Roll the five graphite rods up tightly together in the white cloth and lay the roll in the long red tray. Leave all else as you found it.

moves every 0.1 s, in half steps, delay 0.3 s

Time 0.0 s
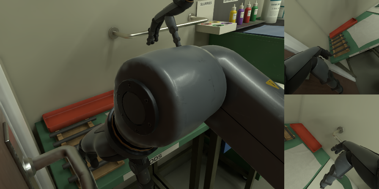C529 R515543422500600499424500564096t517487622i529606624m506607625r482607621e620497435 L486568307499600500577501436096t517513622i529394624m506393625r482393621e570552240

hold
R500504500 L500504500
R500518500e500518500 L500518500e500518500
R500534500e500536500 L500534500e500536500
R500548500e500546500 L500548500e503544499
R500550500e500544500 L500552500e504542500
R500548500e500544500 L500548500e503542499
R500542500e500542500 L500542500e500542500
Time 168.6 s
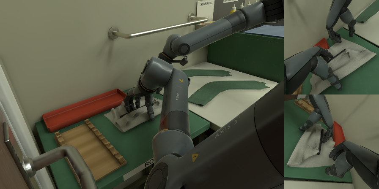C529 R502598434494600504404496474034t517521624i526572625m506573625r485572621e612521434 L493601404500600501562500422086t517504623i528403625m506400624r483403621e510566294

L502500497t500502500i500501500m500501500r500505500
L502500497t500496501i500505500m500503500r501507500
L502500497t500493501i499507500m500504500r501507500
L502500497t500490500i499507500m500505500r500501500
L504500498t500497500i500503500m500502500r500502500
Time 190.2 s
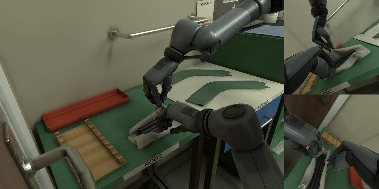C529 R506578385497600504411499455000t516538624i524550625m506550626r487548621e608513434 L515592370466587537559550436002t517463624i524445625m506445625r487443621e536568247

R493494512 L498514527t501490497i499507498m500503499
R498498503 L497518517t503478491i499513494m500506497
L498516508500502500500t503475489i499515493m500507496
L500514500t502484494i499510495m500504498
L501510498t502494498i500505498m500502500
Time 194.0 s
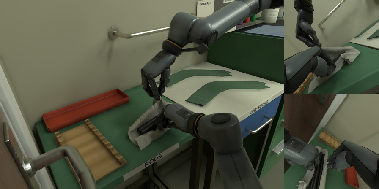C529 R506575386497600504411499455000t516538624i524550625m506550626r487548621e609510434 L514600381462581545552559438000t515454621i524450625m506450624r487452621e536572255

R508498486
R510500487
R509500489
R505500491
hold
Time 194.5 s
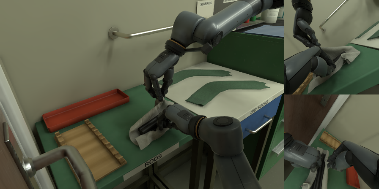C529 R509574383497600504411499455000t516538624i524550625m506550626r487548621e610511435 L514601381462580547551561439000t515454621i524450625m506450624r487452621e537572255

hold
hold
hold
hold
hold
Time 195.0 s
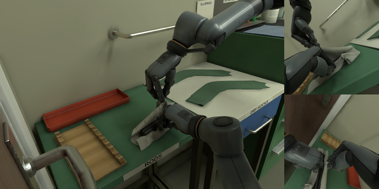C529 R509574382497600504411499455000t516538624i524550625m506550626r487548621e610511435 L514601381462580547551561439000t515454621i524450625m506450624r487452621e537572255

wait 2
R502502501
R501506503
L500496500
L501492498
L504488493
L506484490
L509480482
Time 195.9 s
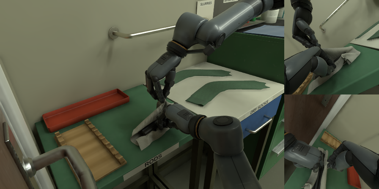C529 R509575382497600504411499455000t516538624i524550625m506550626r487548621e610511435 L514600381462580547551561439000t515454621i524450625m506450624r487452621e537572255

R501500498 L511476474500498500500
R507506488 L508478467498496499500i498520490r500498500
R513510480 L502482462497492498500t505479488i499515492m500507496r500496500e507486474
R515514476 L491484453494482494500t503486493i499510495m500504498e515490476
R515516476 L481486446491472492500t502491495i499507497m500502499e529496480
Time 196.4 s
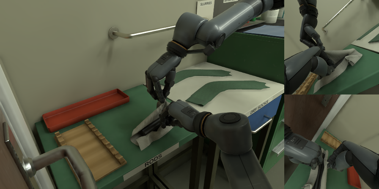C529 R510575382497600504411499455000t516538624i524550625m506550626r487548621e610511435 L516595376461580546551560439000t515454621i524450625m506449624r487452621e538570251

R515518476 L475490449491468492500t501500498i500499500m500495501r499493501e532502487
R514520481 L470492453493470493500t500518501i501484502m500483502r498483501
R513522482 L467494459494474494500t499529502i502473502m500478503r498479501
R510522483 L465496465494478494500t500527502i502480501m500479500r499486499
R507516488 L465498469496480495500i501487499r499490499
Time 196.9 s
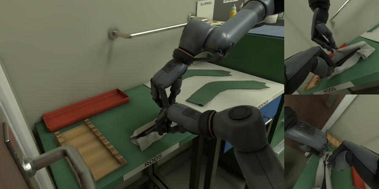C529 R514580375497600504411499455000t516538624i524550625m506550626r487548621e611516434 L511591362458585532568553449000t515458621i524445625m506443625r486441621e544568244

L467498473498482496500t501506500r499494499
L480498483i500498499
L493498496498496499500t501500500
hold
L502500501500500500500t501499501
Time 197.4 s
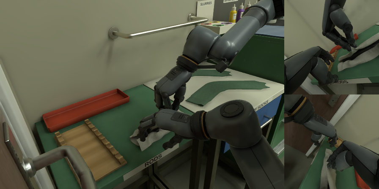C529 R515583373497600504411499455000t516538624i524550625m506550626r487548621e611519434 L503591354457588523578548460047t516485623i526422626m506422625r485423621e548568244

R498496503 Lt501499501i500501499m500501499
R491484515502500501500 L500500500
R478472531e495466504
R470466545503500502500
R463470553503500502500
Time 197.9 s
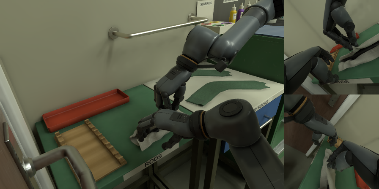C529 R515582374497600504411499455000t516538624i524550625m506550626r487548621e611518434 L503590354458588522578548460045t517484623i526423625m506423625r485423621e548569244

R458478557505502503500
R455486559508502502500
R455498559510500504500
R456510557510500506500
R460522553510500506500
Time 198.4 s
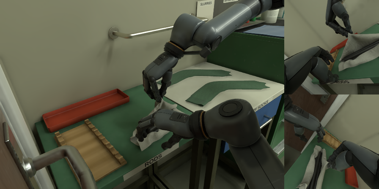C529 R506576386495600508410499456000t516539624i524550625m506550626r487548621e609511434 L503590354457588522578548460045t517484624i526423624m506423624r485423621e548569244

R464530548510500504500
R469534540505500503500e474510489
R472538534503500502500
R478536529503500502500
R482534522
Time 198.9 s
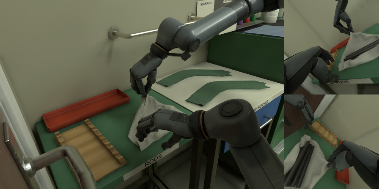C529 R494580401491598516411499455000t516539624i524550625m506550626r487548621e604512432 L503590354457588522578548460045t517484624i526423624m506423624r485423621e548569244

R487534518
R493530512
R497518505
R499506502
hold
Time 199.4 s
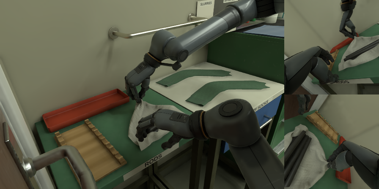C529 R489591407491598517411499455000t516539624i524550625m506550626r487548621e598517429 L503591354457588522578548460045t517484624i526423624m506423624r485423621e548569244

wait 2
R500506500
R501512498
R502514497
R501512498t506538480
R501508498t505529486i499484492m500491494r500503500
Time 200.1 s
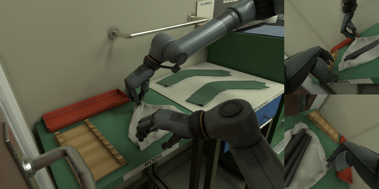C529 R488592408490598517411499455000t516539624i524550625m506550626r487548621e598518429 L503590354457588522578548460045t517484624i526423624m506423624r485423621e548569244

Rt502511495i500500499m500501497r499508500
Rt501498499i501507500m500508499r499510500
Rt501495500i501508500r499508500
R500500500t501493500i501507499m500507500
Rt500496501i500504500m500503500r500502500
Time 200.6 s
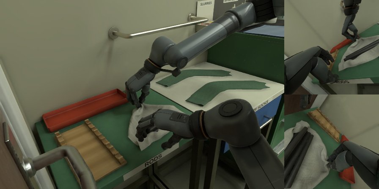C529 R489594407490598517411499455000t516540623i524553625m506553624r487553621e598520428 L503590354457588522578548460045t517484624i526423624m506423624r485423621e548569244

Rt500499500i500501500m500501500
Rt500497500i500503500m500503500r500504500
Rt500497500
Ri500502500
hold
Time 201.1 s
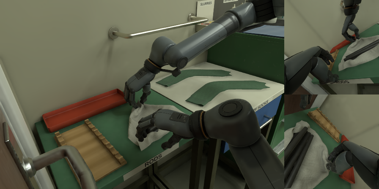C529 R489595407490598517411499455009t517534624i525560625m506560624r486559621e598520428 L503590354457588522578548460045t517484624i526423624m506423624r485423621e548569244

Rt500497500i500502500m500502500r500503500
Rt500496500i500504500m500504500r500504500
hold
hold
Rt500498500i500502500m500502500r500502500
Rt500496500i500504500m500504500r500504500
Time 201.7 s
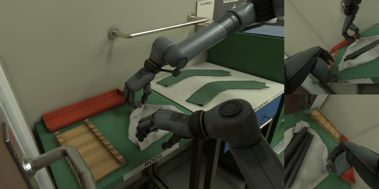C529 R489595407490598517411499455018t517529624i525564624m506564624r486565621e598520428 L503590354457588522578548460045t517484624i526423624m506423624r485423621e548569244

hold
hold
R500498500
R501486498
R504472498
R507466497
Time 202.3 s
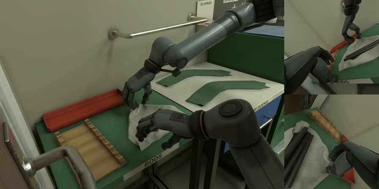C529 R489595407490598517411499455029t516524624i526570625m506570624r485570621e598520428 L503590354457588522578548460045t517484624i526423624m506423624r485423621e548569244

R513468494
R536468480
R559468468
R577474458e560486525
R585482453502500501500t500497500i500502500m500502500r500502500e562492521
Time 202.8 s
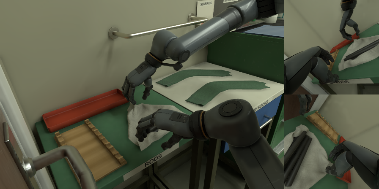C529 R491587406490598517411499455030t516524624i526570625m506570624r485570621e602516431 L503591354458588522578548460045t517484624i526423624m506423624r485423621e548569244

R588494453510500504500
R585504453519500507500
R577508455524500510500
R570510458526500511500
R556512466516500508500
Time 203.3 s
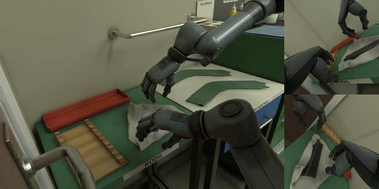C529 R513582395488597523411499455034t516522624i526572625m506572624r485572621e619517436 L503591354458588522578548460045t517484624i526423624m506423624r485423621e548569244

R539516475
R527522483
R520526486
R510516492
hold
